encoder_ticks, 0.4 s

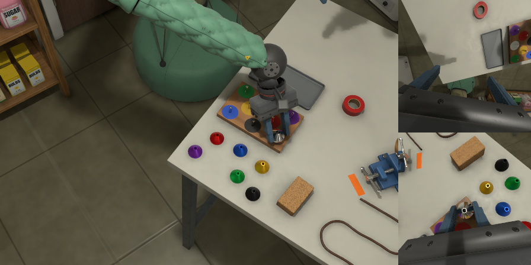R joints -59 146 47 101 80 -48 71, 904 -186 51, 50 0 -87, 0 -100 0, 37. L joints 110 38 -90 108 -71 97 -109, 698 90 252, 0 0 -100, 0 -100 0, 110. Torso joints 509. Camera 1366 -673 1202, -42 23 -88, 44 90 3
1371,3713,2583,3194,2957,1502,2855,37,3303,2479,1026,3273,1237,3151,808,110,509

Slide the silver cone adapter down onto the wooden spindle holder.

1354,3710,2589,3193,2938,1501,2864,27,3303,2479,1026,3273,1237,3151,808,110,509
